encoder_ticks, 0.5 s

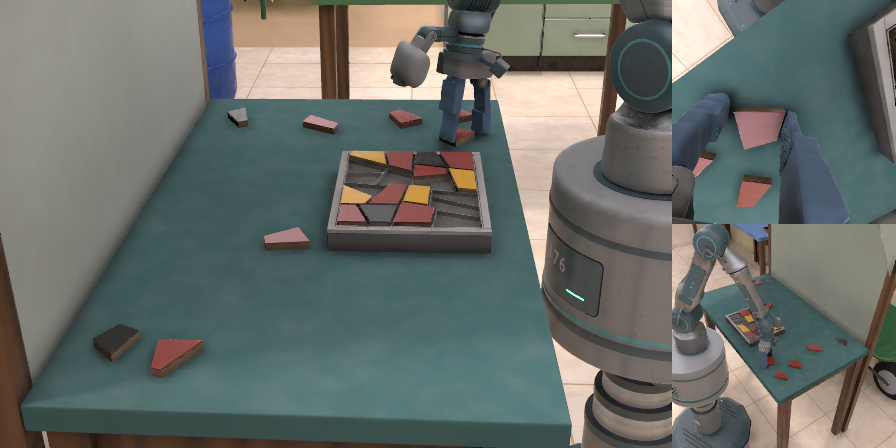R joints 71 21 134 24 27 -20, 193 -344 21, 17 6 -98, 94 28 18, 65. Torso joints 140. Base. Camera 870 1006 604, -29 -85 -45, -94 33 -2
2860,2290,3573,2319,2351,1823,65,140,0,0,2048

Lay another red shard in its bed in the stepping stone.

2860,2296,3574,2324,2344,1818,65,140,0,0,2048
